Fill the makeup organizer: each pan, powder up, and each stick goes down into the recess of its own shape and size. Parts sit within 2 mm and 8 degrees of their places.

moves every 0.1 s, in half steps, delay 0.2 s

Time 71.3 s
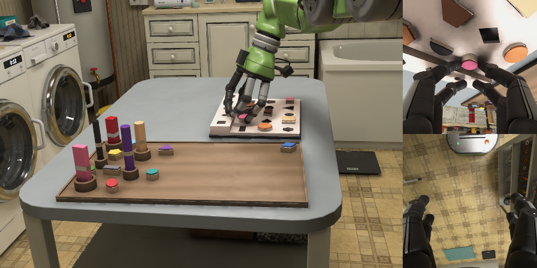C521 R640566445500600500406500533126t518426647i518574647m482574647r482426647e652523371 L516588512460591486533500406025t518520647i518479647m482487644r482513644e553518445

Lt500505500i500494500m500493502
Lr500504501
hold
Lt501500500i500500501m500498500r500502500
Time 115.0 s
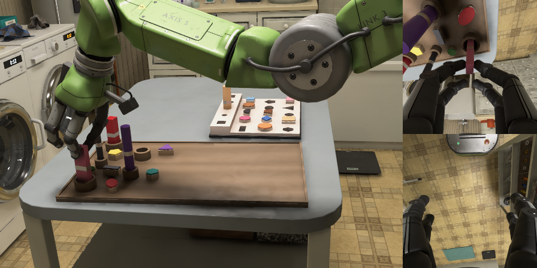C521 R640566445500600500406500533126t518426647i518574647m482574647r482426647e652521371 L442575445461590518458500409009t519512647i518487647m482489647r482511646e535533402

Lr500495500
Lt500495499i500505499m500503499r500497499
Lt500491497i500511496m500508495r500492495
Lt500488495i500516493m500513492r500487492
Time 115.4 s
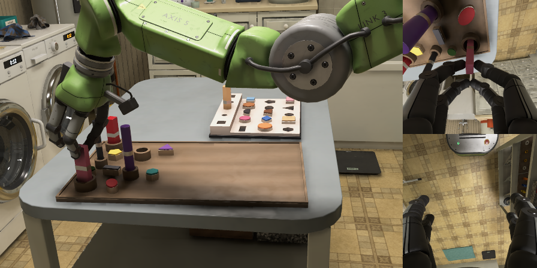C521 R640566445500600500406500533126t518426647i518574647m482574647r482426647e652521371 L442575445461591518458500409010t519513646i518486647m482494647r482507647e535533402

Li500517493m500513493r500487493
L503486499t500490496
L503468499
L509440508500504500500
L517412522500510500500
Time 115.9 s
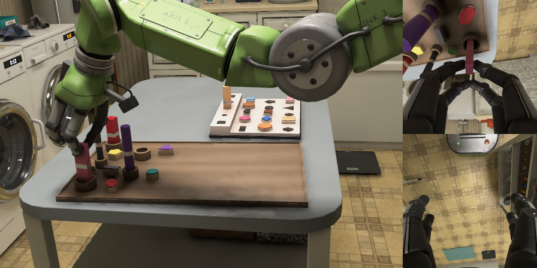C521 R640566445500600500406500533126t518426647i518574647m482574647r482426647e652521371 L442573445461590518458500409007t519511646i518488646m482495646r482506645e535533402

L530398544500518500500
L542400562500524500500
L554416581499530497500
L562436595499534497500
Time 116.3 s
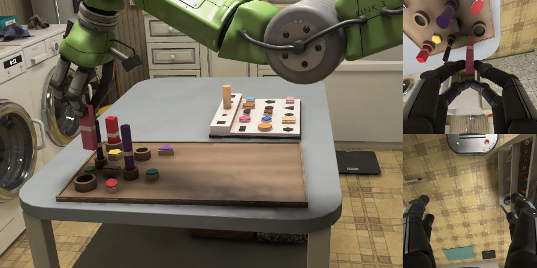C521 R640566444500600500406500533126t518426647i518574647m482574647r482426647e652521371 L446556451463590521451500413007t519511646i518488646m482495646r482506645e534528404

L568456604501536498500
L571472608500536500500
L573482609500534500500
L573490609501534498500
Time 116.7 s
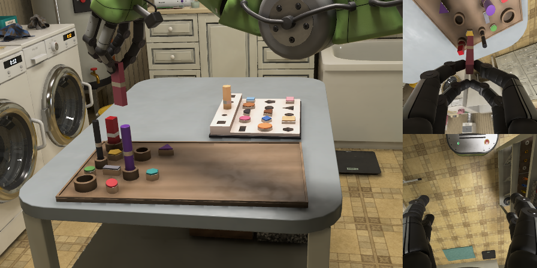C521 R640566445500600500406500533126t518426647i518574647m482574647r482426647e652521371 L457545469468591528434500425007t519511646i518488646m482495646r482506645e534522411

L575494608501532498500
L575496608503530499500
L574500607503528499500
L574502607503526499500
